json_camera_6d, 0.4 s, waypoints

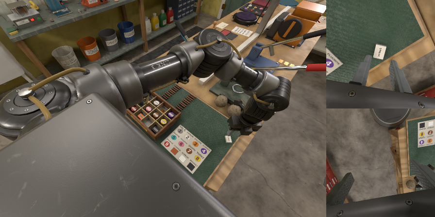R 340 161 220, 0 57 82, -74 -55 38, 110. L 331 116 653, 0 57 82, 100 4 -3, 36. Base. Head 42 55. Camera 688, 0 -57 -82
{"right": {"position": [0.340, 0.161, 0.220], "rotation": [-0.669, 0.612, -0.422, -0.743, -0.552, 0.379], "gripper": 0.110}, "left": {"position": [0.331, 0.116, 0.653], "rotation": [0.054, -0.820, 0.570, 0.999, 0.043, -0.033], "gripper": 0.036}, "base": [0.000, 0.000, 0.000], "head": [0.733, 0.965]}

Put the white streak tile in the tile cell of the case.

{"right": {"position": [0.340, 0.161, 0.220], "rotation": [-0.670, 0.611, -0.422, -0.743, -0.551, 0.380], "gripper": 0.110}, "left": {"position": [0.329, 0.149, 0.700], "rotation": [0.055, -0.820, 0.569, 0.998, 0.043, -0.034], "gripper": 0.036}, "base": [0.000, 0.000, 0.000], "head": [0.733, 0.964]}
